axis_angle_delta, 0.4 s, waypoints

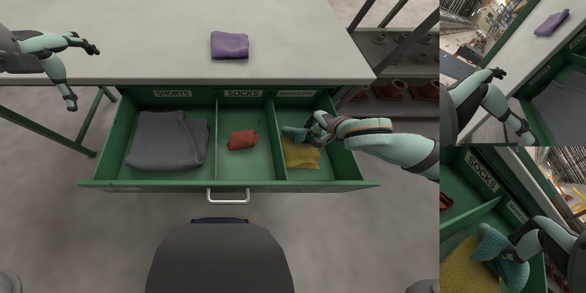R 522 -311 108, 14 0 -99, 99 0 14, 11, tips 11 17 105, 18 40 105, 3 41 107. L 491 266 336, 9 0 -100, -100 -2 -9, 81, tips 13 31 89, 18 -110 90, 3 -110 91. Base. Head 0 45. Camera 244 0 550, 42 0 -91, 0 -100 0

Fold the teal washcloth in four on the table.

right position: -0.2 0.0 -0.8; rotation: -0.02 1.00 0.05 0.5; gripper: 0.0; thumb: 0.7 4.5 -2.1; index: -0.4 -2.6 -1.7; middle: 0.2 -1.6 -1.0
left thumb: -0.1 0.1 0.0; index: 0.0 0.0 0.0; middle: 0.0 0.0 0.0
base: 0.0 0.0 0.0
